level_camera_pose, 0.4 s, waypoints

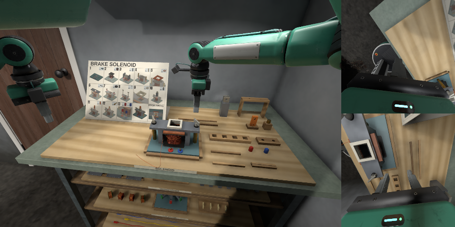R 105 296 569, 0 100 0, 13 0 99, 52. L -401 271 432, 0 100 1, 75 -1 66, 0. Base. Camera 448, 0 50 86, 100 0 0
R526574392500600500513500599052 L400568358500600501575499566000 B500500500

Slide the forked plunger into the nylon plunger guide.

R549572412500600501515499599047
